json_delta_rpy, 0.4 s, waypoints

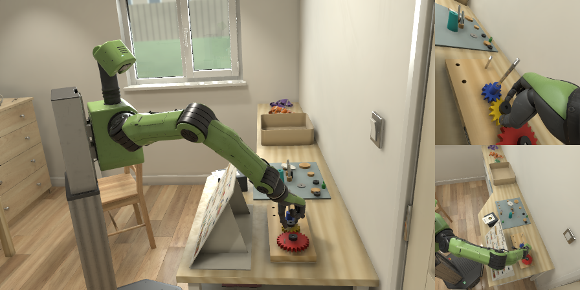R 515 -480 68, 1 1 -100, 100 10 1, 18, tips 14 24 125, 18 71 125, 6 45 70, -10 42 62. Base. Camera -103 -1413 737, 35 88 -32, 92 -39 -6

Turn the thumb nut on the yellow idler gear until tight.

{"arm": {"position": {"x": 0.3, "y": -0.5, "z": -0.1}, "grip": 0.00, "thumb": {"thumb_x": -11.0, "thumb_y": 14.6, "thumb_z": -0.9}, "index": {"index_x": 11.3, "index_y": -14.2, "index_z": -1.5}, "middle": {"middle_x": 0.0, "middle_y": 0.0, "middle_z": -0.8}, "ring": {"ring_x": 0.0, "ring_y": 0.0, "ring_z": 0.1}}}
